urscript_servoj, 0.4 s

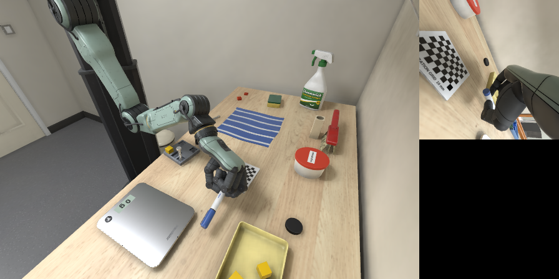R joints -39 21 99 -22 -72 -17, 638 339 46, 43 -32 -84, 71 70 11, 4, tips 22 38 128, 25 69 131, 8 53 76, -13 51 68. Torso joints 654. Camera 947 242 491, -78 18 -61, 26 97 -5
servoj([-0.6872, 0.3586, 1.7279, -0.3908, -1.2535, -0.2956])
rq_move(246)
set_thumb([0.022, 0.038, 0.128])
set_index([0.025, 0.069, 0.131])
set_middle([0.008, 0.053, 0.076])
set_ring([-0.013, 0.051, 0.068])
set_torso([0.654])

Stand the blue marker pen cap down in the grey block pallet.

servoj([-0.6115, 0.3670, 1.9198, -0.1183, -1.5175, -0.2469])
rq_move(255)
set_thumb([0.023, 0.046, 0.125])
set_index([0.026, 0.061, 0.127])
set_middle([0.008, 0.054, 0.076])
set_ring([-0.014, 0.052, 0.067])
